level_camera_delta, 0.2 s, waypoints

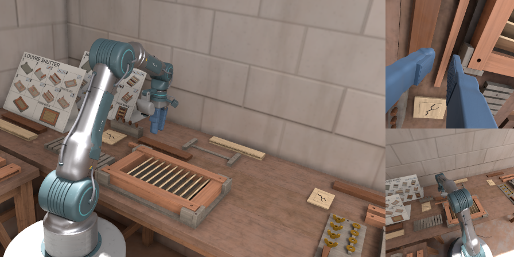R -92 649 1367, -4 100 -8, -50 -9 -86, 24. Base. Camera 761, 4 42 91, 99 -10 0

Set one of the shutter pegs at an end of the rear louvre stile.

R469500549503500498500 B500500500
